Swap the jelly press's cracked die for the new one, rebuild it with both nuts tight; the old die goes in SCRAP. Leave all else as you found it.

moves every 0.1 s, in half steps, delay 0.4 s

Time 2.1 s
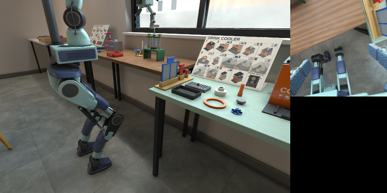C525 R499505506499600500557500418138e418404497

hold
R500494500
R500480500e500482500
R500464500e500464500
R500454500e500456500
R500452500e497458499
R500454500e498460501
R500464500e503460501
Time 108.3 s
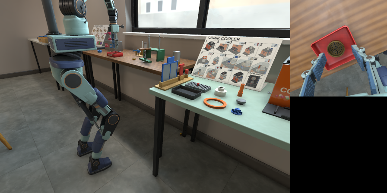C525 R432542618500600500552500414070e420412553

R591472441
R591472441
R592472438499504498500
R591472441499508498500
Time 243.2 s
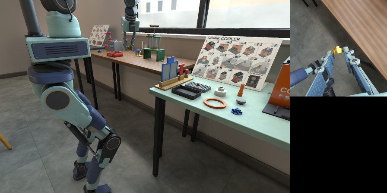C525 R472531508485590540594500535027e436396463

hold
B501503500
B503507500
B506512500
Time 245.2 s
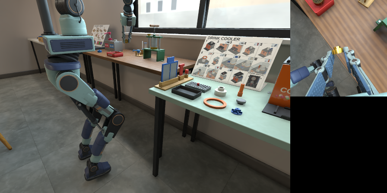C525 R464525555485590540594501535027e424394504

B505512500
B503507500
hold
hold
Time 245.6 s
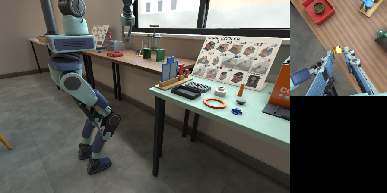C525 R462525566485590541594501535027e422394516

hold
hold
hold
R517512500497498492500
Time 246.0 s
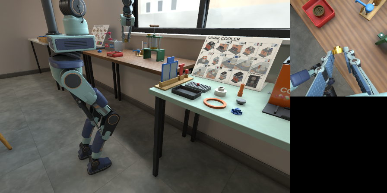C525 R462525569485590541594501535027e421394520

R533526498496498482500
R550536497492496473500
R561542492488496468500
R566542488486496467500
R563540485485494465500
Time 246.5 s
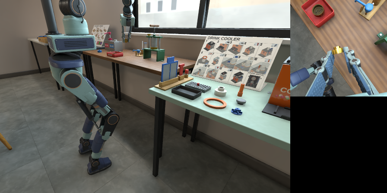C525 R463526569486591540594499535027e422394520

R561536480483494466500
R559532476481494466500
R557526475480494469500
R553522470478494470500
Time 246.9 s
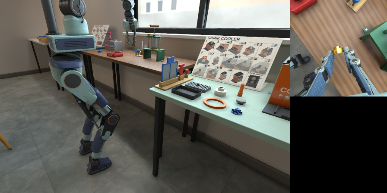C525 R475535567505595532590482539027e425397526

R550520469476494470500
R549518465475494473500
R544512464473494474500
R539508462471494474500
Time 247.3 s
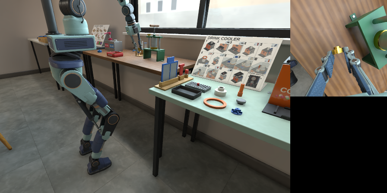C525 R489542562527594520582467547027e428400531

R537506461472494476500e479532559
R534504460471494479500e478534557
R530502459471494479500e475538560
R525500459469496479500e472546564
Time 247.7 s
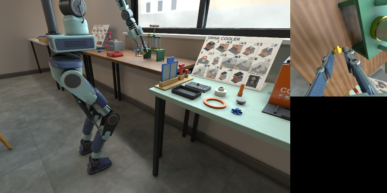C525 R499546555545589505572461558027e430405538

R522504460467496480500e471554566
R521508458465496481500e474562567
R517512460466498483500
R514516463467498485500
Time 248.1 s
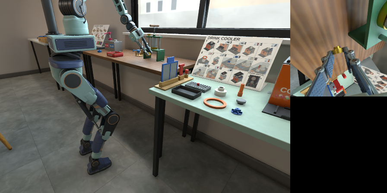C525 R507547546559580489562463569027e425412551

R508520463465498485500
R506522464465498485500
R502526465465496487500
R499528468468496488500
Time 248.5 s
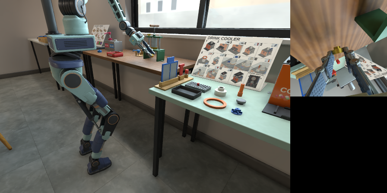C525 R512548537570566473555474579027e420425565

R497526474473498491500
R496520482481498494500
R497512491
hold
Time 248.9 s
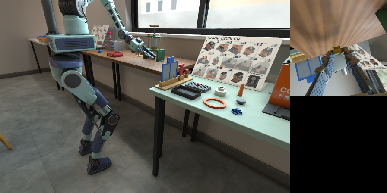C525 R513552530577549459552490585027e417443576

R500500500500500500500
hold
R500502500
R500514500
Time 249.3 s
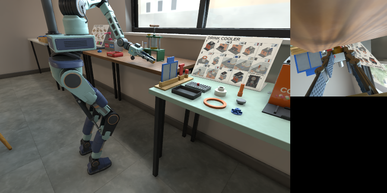C525 R513557525580538454550500587027e416455580

R499526498
R499526498
R500520500
hold
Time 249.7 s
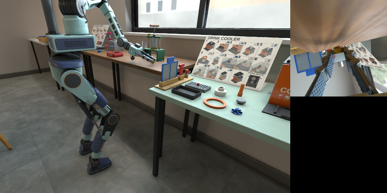C525 R513557525580538454550500587027e416455580

hold
R499508503
R498502501501500502517
R498500501
